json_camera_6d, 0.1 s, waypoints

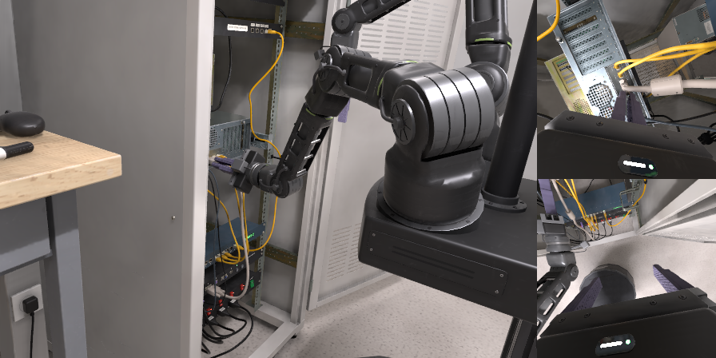R 185 -165 1212, -8 94 32, 54 -23 81, 110. L -147 -46 1255, -74 -21 64, -42 89 -19, 7. Camera 1111, 8 -94 -33
{"right": {"position": [0.185, -0.165, 1.212], "rotation": [-0.838, -0.240, 0.491, 0.540, -0.231, 0.809], "gripper": 0.110}, "left": {"position": [-0.147, -0.046, 1.255], "rotation": [0.531, 0.411, 0.741, -0.422, 0.887, -0.189], "gripper": 0.007}}

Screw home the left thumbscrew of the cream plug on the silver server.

{"right": {"position": [0.185, -0.165, 1.211], "rotation": [-0.838, -0.242, 0.490, 0.540, -0.232, 0.809], "gripper": 0.110}, "left": {"position": [-0.147, -0.046, 1.255], "rotation": [0.535, 0.403, 0.743, -0.417, 0.890, -0.182], "gripper": 0.017}}
